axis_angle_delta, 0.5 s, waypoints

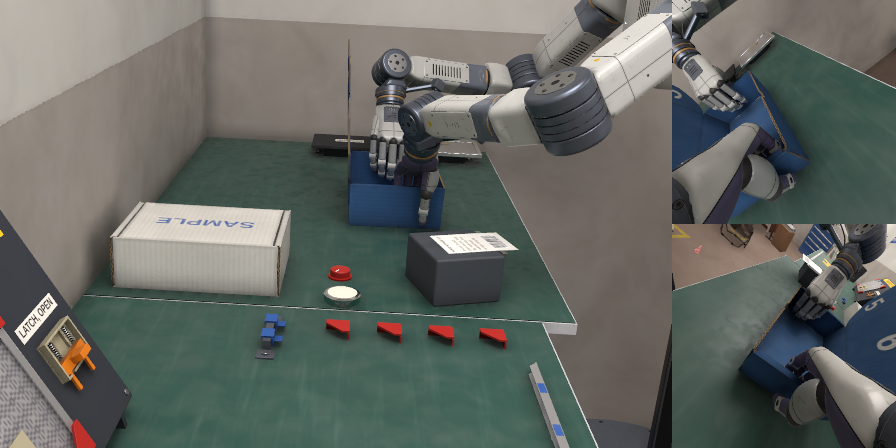R 525 -214 39, 0 -8 -100, -3 100 -8, 15, tips 16 37 122, 22 67 126, 4 67 124, -13 68 121, -28 65 109. L 480 29 24, 0 10 -99, 2 99 10, 8, tips 15 -32 125, 21 -55 126, 4 -56 126, -12 -56 121, -27 -52 109. Camera 615 1524 520, 2 -94 -33, -100 -3 5

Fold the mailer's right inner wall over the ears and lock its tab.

right position: -0.5 -1.4 6.0; rotation: 1.00 0.01 -0.03 12.8; gripper: 5.1; thumb: -0.1 -2.3 0.2; index: -0.1 1.4 0.0; middle: 0.0 1.2 0.2; ring: 0.0 1.3 0.1; little: 0.0 1.6 0.0
left position: 0.0 0.0 0.0; rotation: -0.68 -0.58 -0.44 0.1; gripper: 0.5; thumb: 0.0 -0.2 0.0; index: 0.0 0.3 -0.1; middle: 0.0 0.0 0.0; ring: 0.0 -0.1 0.0; little: 0.0 -0.1 0.0
